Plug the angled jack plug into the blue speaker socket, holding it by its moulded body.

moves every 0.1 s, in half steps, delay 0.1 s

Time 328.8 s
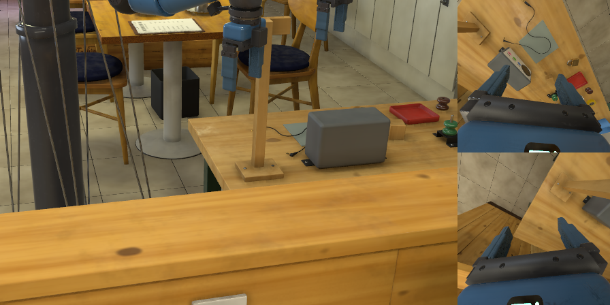C525 R510627609500600500555500584094e445590651 L569624699500600500555500584094e505589741

hold
R500502500 L500502500
R500512500e500512500 L500512500e500512500
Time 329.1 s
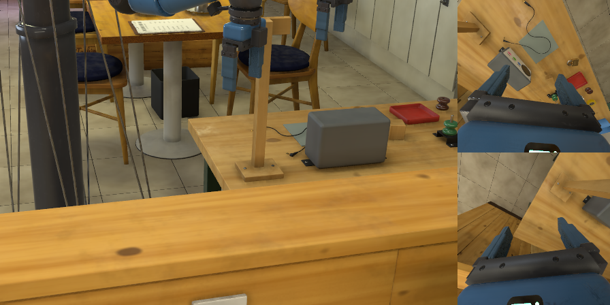C525 R510627609500600500555500584094e445590651 L569624699500600500555500584094e505589741

R498524501e500526500 L498524501e500526500
R498536501e500538500 L498536501e500536500
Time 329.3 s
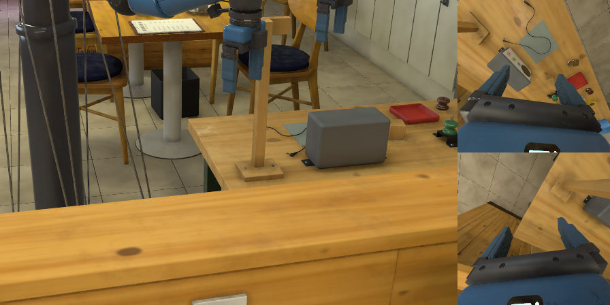C525 R510629609500600500555500584094e445591651 L569626699500600500555500584094e505590741

R500544500e500540500 L500544500e500540500
R500550500e498542501 L500550500e498542501
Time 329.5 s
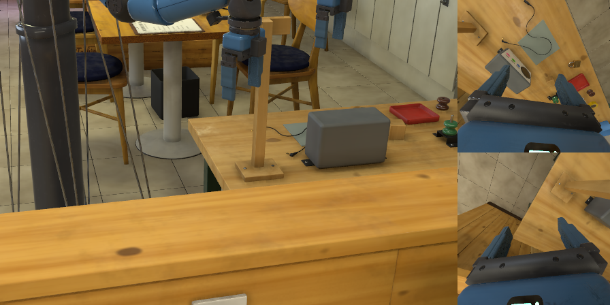C525 R509633609500600500555500584094e445595651 L569631699500600500555500584094e504594741

R500544500e498540501 L500544500e498540501
R500536500e500538500 L500536500e500538500
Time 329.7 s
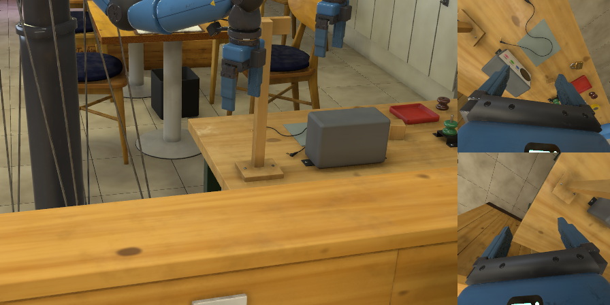C525 R510639609500600500555500584094e445599651 L569637699500600500555500584094e504599741

R500534500e502538499 L498534501e500538500
R500536500e500540500 L498538501e500540500
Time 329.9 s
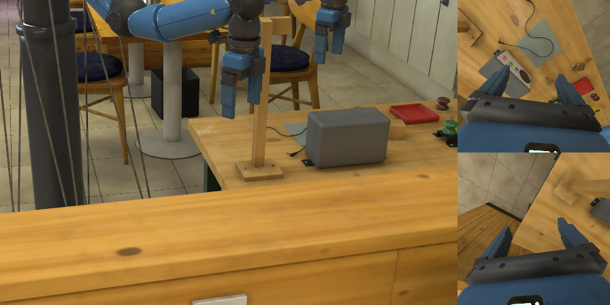C525 R510643609500600500555500584094e445604651 L569641699500600500555500584094e504603741

R498540501e500542500 L500540500e500542500
R500540500e500542500 L500540500e500542500
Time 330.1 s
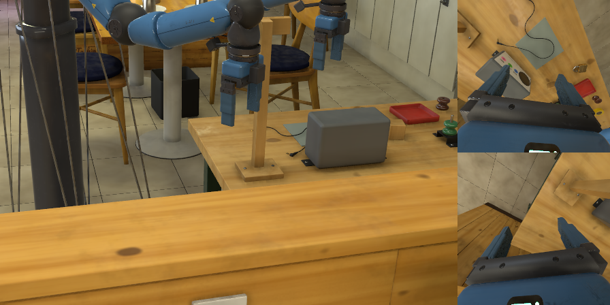C525 R510647609500600500555500584094e445608651 L569645699500600500555500584094e504607741

R500540500e500542500 L500540500e500542500
R500542500e500542500 L500542500e500542500
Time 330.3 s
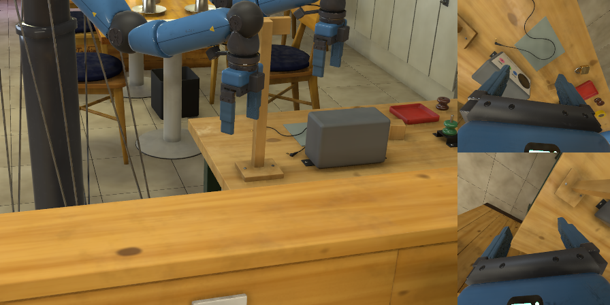C525 R510652609500600500555500584094e445613651 L569650699500600500555500584094e504612741

R498540501e500542500 L500540500e500542500
R498542501e500542500 L498540501e500542500
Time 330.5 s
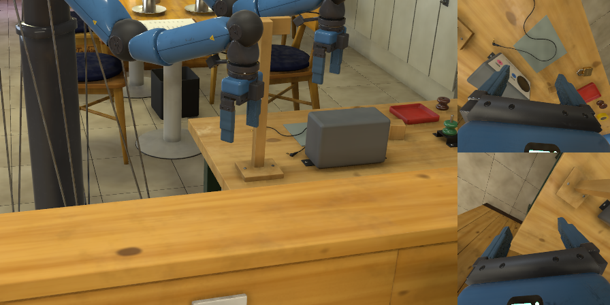C525 R510657609500600500555500584094e445617651 L569654699500600500555500584094e504617741

R500540500e500540500 L498538501e500542500
R501538502e500540500 L498540501e500542500
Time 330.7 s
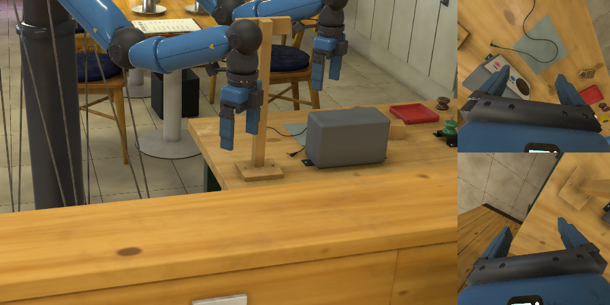C525 R509661609500600500555500584094e445622651 L569659699500600500555500584094e504621741

R501534502e500540500 L500538500e500540500
R500530500e502538499 L500530500e502538499
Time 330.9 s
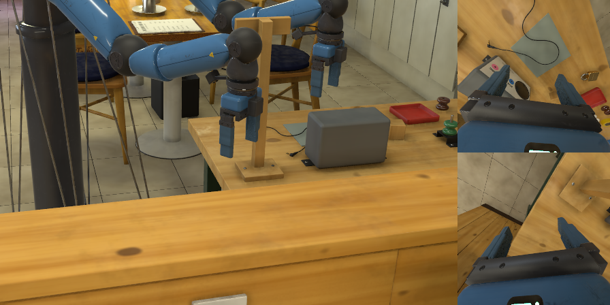C525 R510666609500600500555500584094e445627651 L569663699500600500555500584094e504626741

R500518500e502526499 L500516500e502526499
R498506501 L500506500
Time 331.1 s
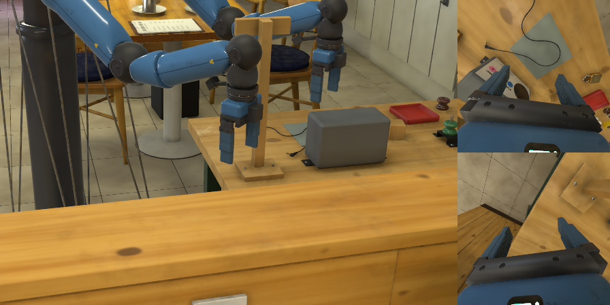C525 R510669609500600500555500584094e445631651 L569667699500600500555500584094e504630741

hold
hold
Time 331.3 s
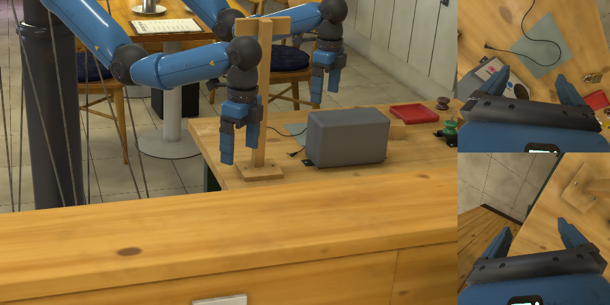C525 R510669609500600500555500584094e445632651 L569667699500600500555500584094e505632741

hold
hold
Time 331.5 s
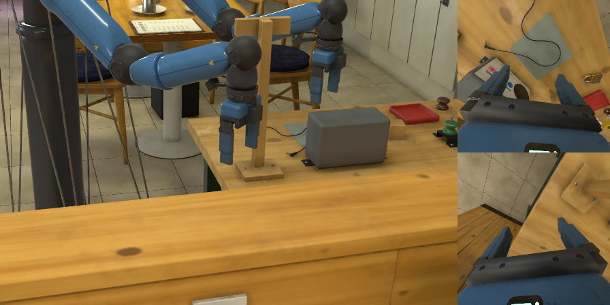C525 R510669609500600500555500584094e445632651 L569667699500600500555500584094e505631741

R482520533495486491500 L501498497499482503460
R463536569489474485500 L500496496500466504460
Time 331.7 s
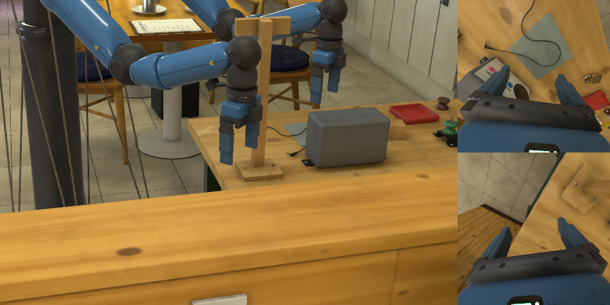C525 R509669610501600499554500584094e445632651 L569667699500600500553500585094e505631741

R452544586488468482500 L500494496501458506460
R453544593487464480500 L500492496499456507500
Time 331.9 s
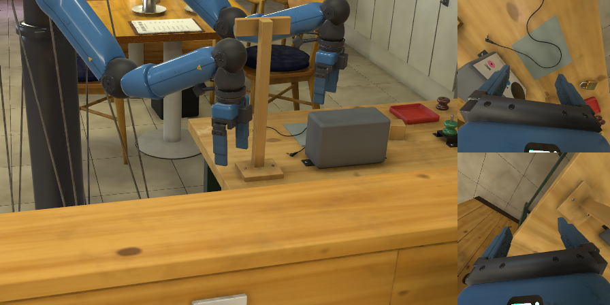C525 R505674619508600495544501590094e439643658 L569667699497600500540501592093e505630741

R461544598487464480500 L500492496499454507460
R472540598487464480500 L501494493501454506460
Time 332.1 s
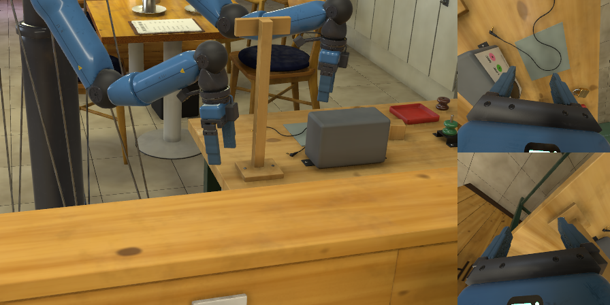C525 R500679629516598492531503595094e429653666 L569666698495600499523502597064e507628740

R488534601490460490500 L502494492502454508463
R501530605493454499500 L501496493502454508500
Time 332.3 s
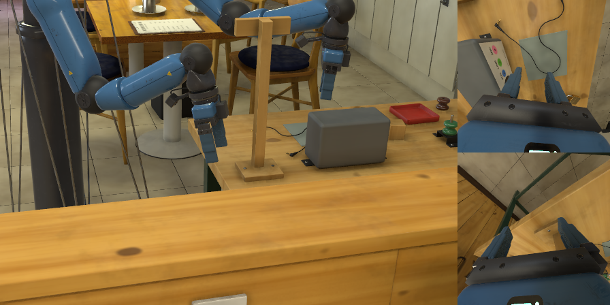C525 R497683640524596489517506598094e420661674 L569665697492600499505501600041e508626740

R520522606495450507500 L501494493504454507500
R534516607497450511500 L502496495504454507500
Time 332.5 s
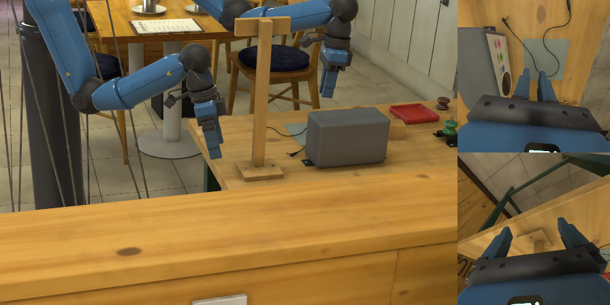C525 R498686652525596491499509600094e415663680 L569664696489599498487500599020e509624739

R547512600497450511500 L503494494504454507500
R556510588495450512500 L502494495505454509500
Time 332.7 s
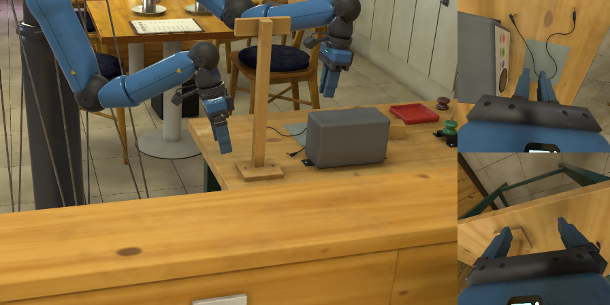C525 R503688663522597494479510597094e418663683 L569664696487599498470498595020e510622739

R563508572497450515500 L501494493505456509500
R570508555500452516500 L501494493507454508500
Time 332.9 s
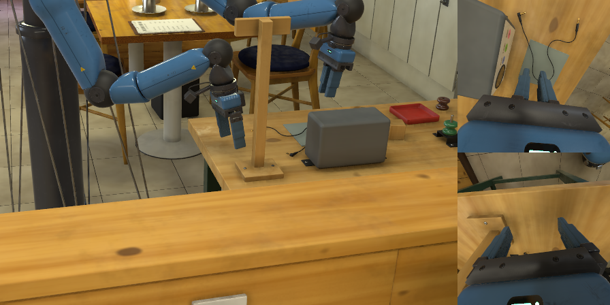C525 R510689673518598496460511591094e423660685 L569663695484599498454495589020e512619738

R574508534501452518500 L501494493507454508500
R578506516499454519500 L501494493507456508500
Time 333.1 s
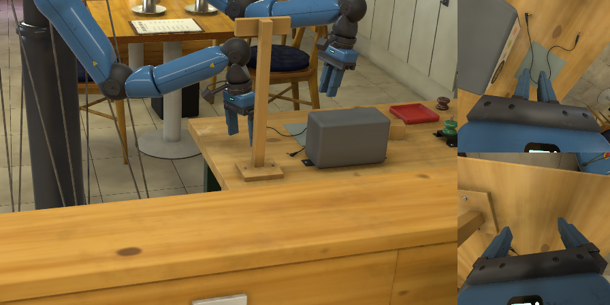C525 R517690678512599499444508582094e432656686 L569663694481598497439491579020e513616738

R574506502500460516500 L502494495508456510500
R570506493500470512500 L502492495508454510500
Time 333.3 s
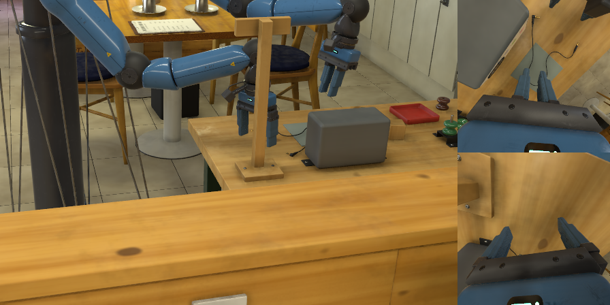C525 R526691679504600500430503571094e443648686 L570662693479598496427487567020e514614738

R555504483498482505500 L501492493509454509500
R540502478 L501494493509456509500
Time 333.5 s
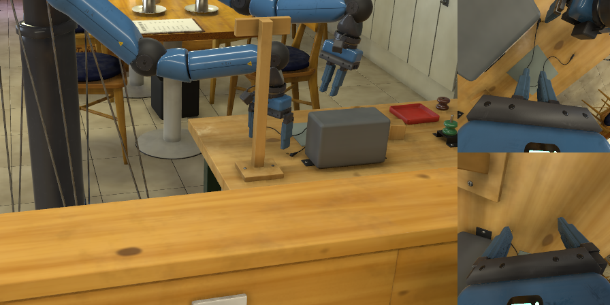C525 R534692678500600500423500564094e452638686 L570662693476597496417482552020e515610737

R521502479 L499494494506470506500
L499496498504488503500
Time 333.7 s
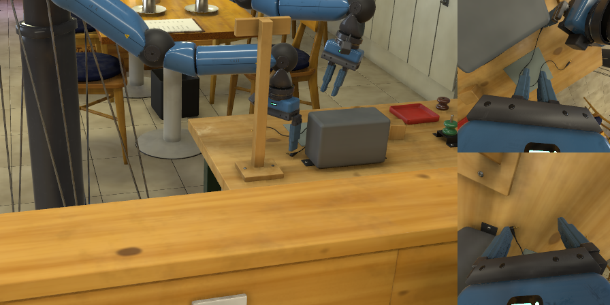C525 R537692676499600500422500562094e457632684 L570661692473596495410477538020e517606737

hold
R500498500
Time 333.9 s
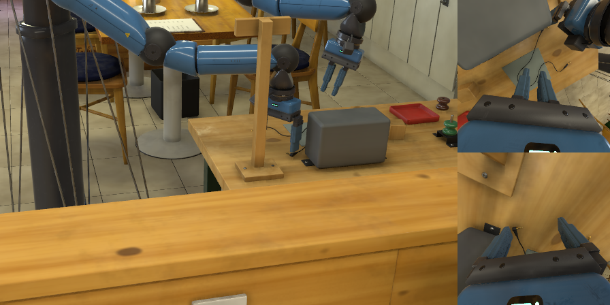C525 R537692675500600500422500563094e458631684 L570661692473596495410476535020e517604736

hold
hold
hold
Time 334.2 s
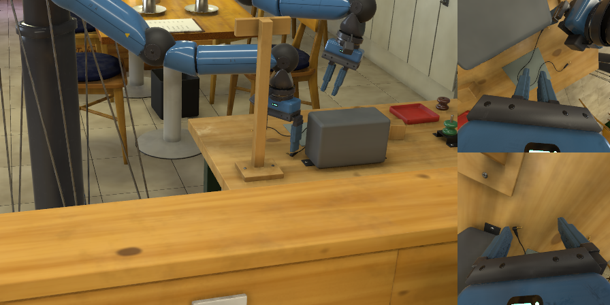C525 R537692675500600500422500563094e458631684 L570661692473596495410476536020e517603736

R503506498
R507512496503500501500
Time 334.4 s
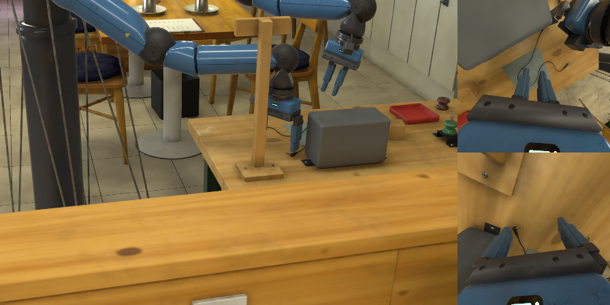C525 R537692675500600500422500563094e458631684 L570661692473596495410476536020e517603736

R507514496
R502516499
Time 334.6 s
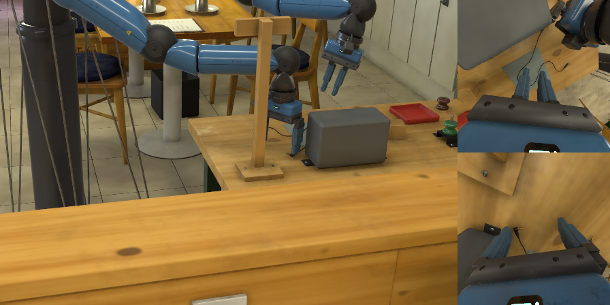C525 R538694674500600501422499563094e459629683 L570661692473596495410477536020e517603736

R500514500
R498510501500502500460
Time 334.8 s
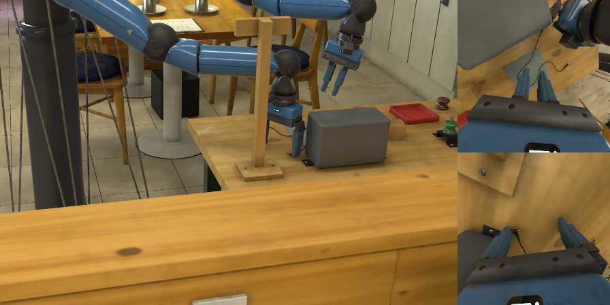C525 R539696674500600501422499563094e460628683 L570661692473596495410476536020e517603736

R498504505499504498460
R494500510499506498460
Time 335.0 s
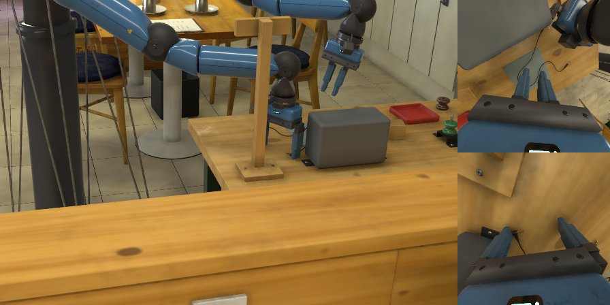C525 R538697675500600501423499564094e460628683 L570661692473596495410476536020e517603736

R490500515500508500500
R488500520500512500460
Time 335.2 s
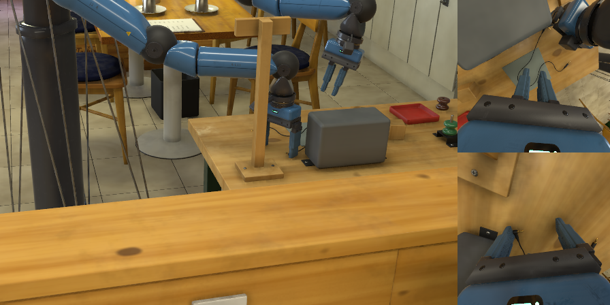C525 R538697676500600500425500566078e459629684 L570661692473596495410476536020e517603736

R486498524500514500469
R485500522500514500500
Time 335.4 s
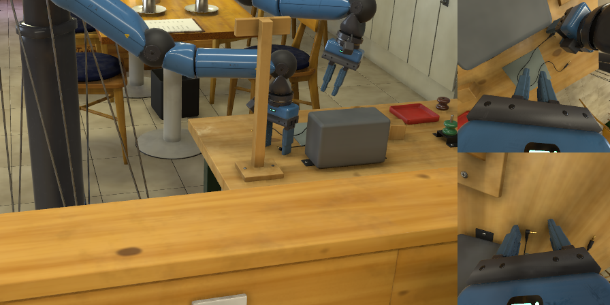C525 R537697678500600500428500569054e457632685 L570661692473596495410476536020e517603736

R485500522501514502500
R487500521501512502500
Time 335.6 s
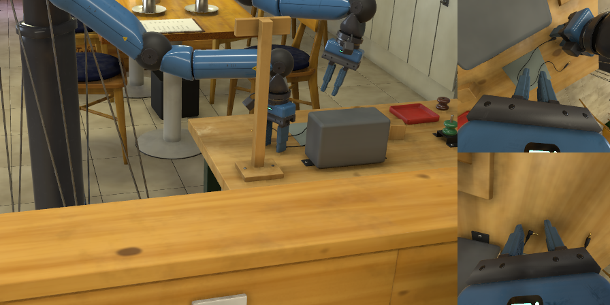C525 R535697681500600500432500573040e455634686 L570661692473596495410476536020e517603736

R489498517500510500500
R492500514500508500500
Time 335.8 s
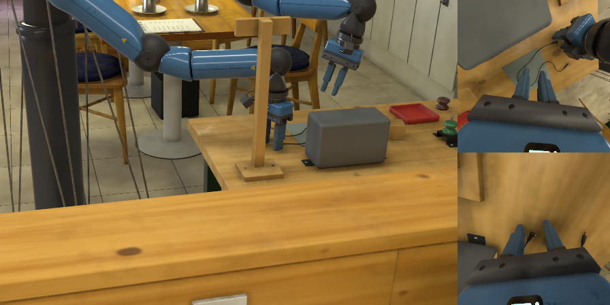C525 R534697683500600501435499576040e454636687 L570661692473596495410476536020e517603736

hold
hold
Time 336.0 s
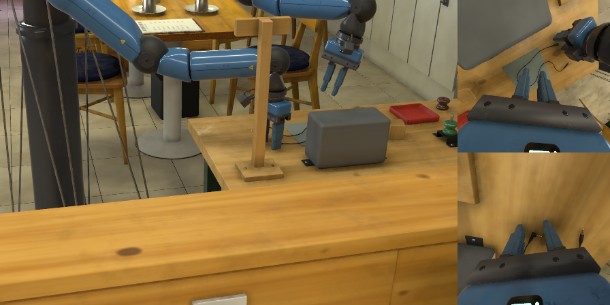C525 R533697684500600501437500578040e453637688 L570661692473596495410476536020e517603736

hold
hold
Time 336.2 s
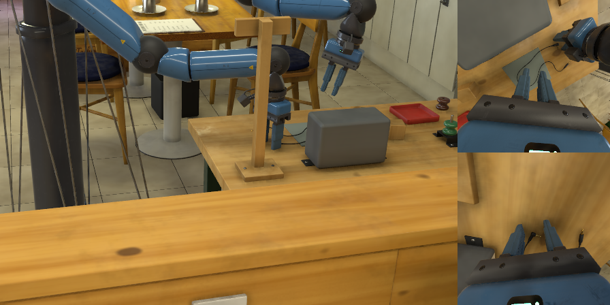C525 R533697684500600501437499578040e453637688 L570661692473596495410476536020e517603736

hold
hold
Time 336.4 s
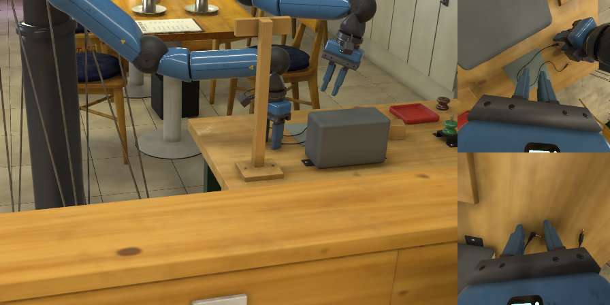C525 R533697684500600501437499578040e453637688 L570661692473596495410476536020e517603736

hold
hold
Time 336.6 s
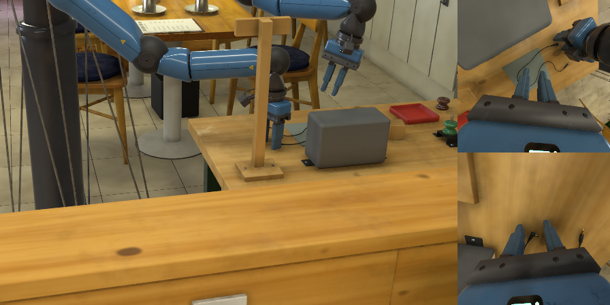C525 R533697684500600501437499578040e453637688 L570661692473596495410476536020e517603736

hold
R503492501500508500500
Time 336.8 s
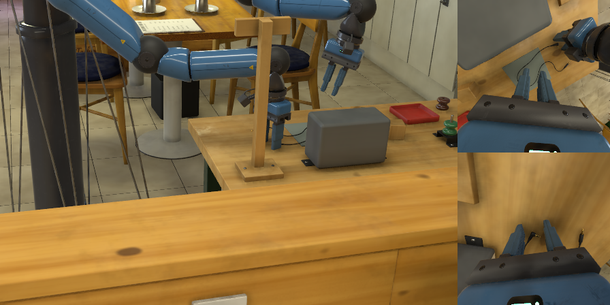C525 R533697684500600501437499578040e453637688 L570661692473596495410476536020e517603736

R508486502499518498500
R516486505501534497500
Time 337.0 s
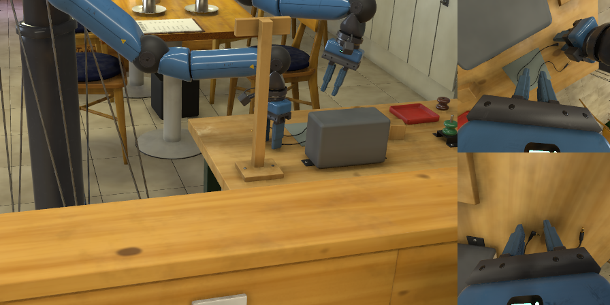C525 R533696684500600501441500580040e453637688 L570661692473596495410476536020e517603736

R524490505501550497478
R527494503500558496500
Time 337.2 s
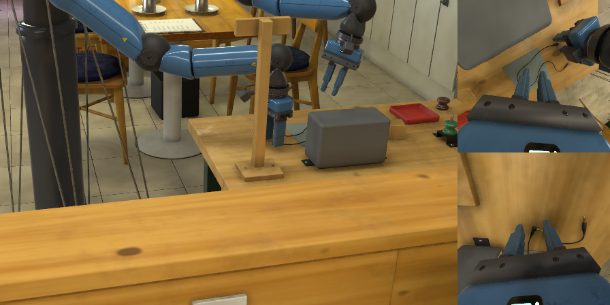C525 R536694685501600501454500589040e454636688 L570661692473596495410477536020e517603736

R529496502502558495500
R524502502503548496500
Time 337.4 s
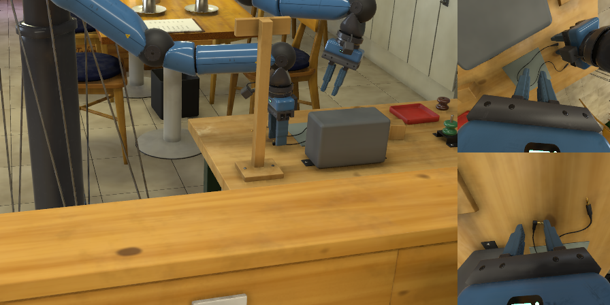C525 R539694685503600500475501597033e457633688 L570661692473596495410477536020e517603736

R517506502501536497500
R508508502499520498500
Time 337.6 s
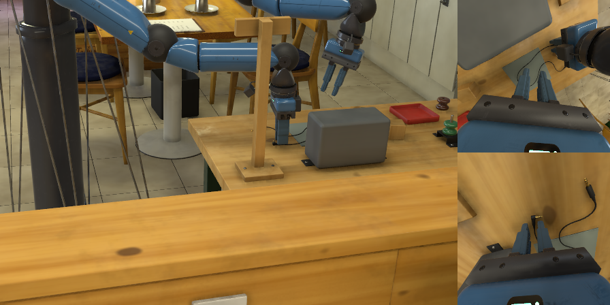C525 R541694685504600500492500600018e459630688 L570661692473596495410476536020e517603736

R501508502
R500506500
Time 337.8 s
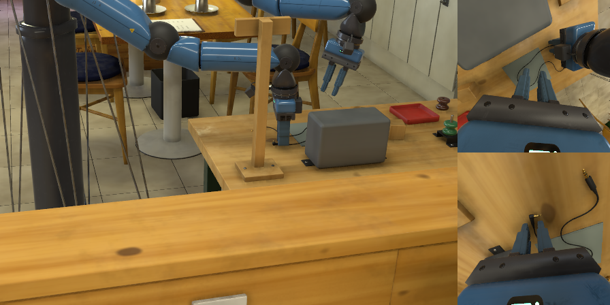C525 R542696686504600500497500600018e460628689 L570661692473596495410476536020e517603736

R500506500502500499482
hold
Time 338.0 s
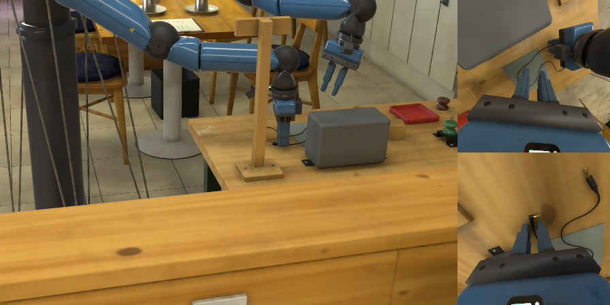C525 R542696686505600500497500600018e460628689 L570661692473596495410476536020e517603736

hold
hold
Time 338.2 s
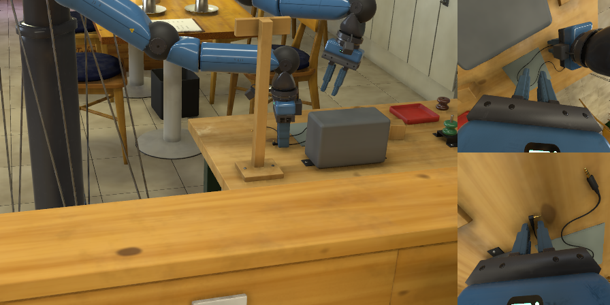C525 R542697686505600500497500600018e460628689 L570661692473596495410476536020e517603736

hold
hold
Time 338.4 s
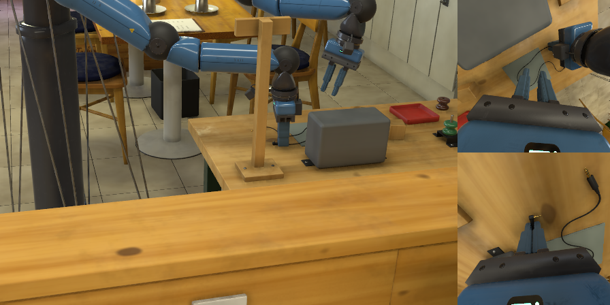C525 R542697686505600501497500600005e460628689 L570661692473596495410476536020e517603736

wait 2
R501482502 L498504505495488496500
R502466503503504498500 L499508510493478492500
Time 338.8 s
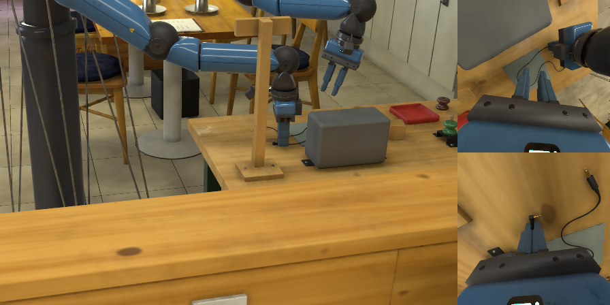C525 R542697686505600500497500600005e460628689 L570661692473596495410476536020e517603736

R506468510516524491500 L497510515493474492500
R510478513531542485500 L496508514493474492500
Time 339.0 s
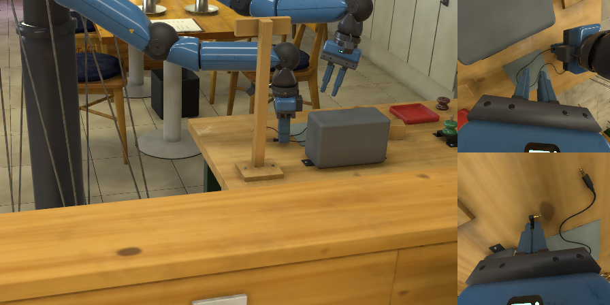C525 R542693686506600502499499600006e459629688 L570662693477597491406480529020e515613739

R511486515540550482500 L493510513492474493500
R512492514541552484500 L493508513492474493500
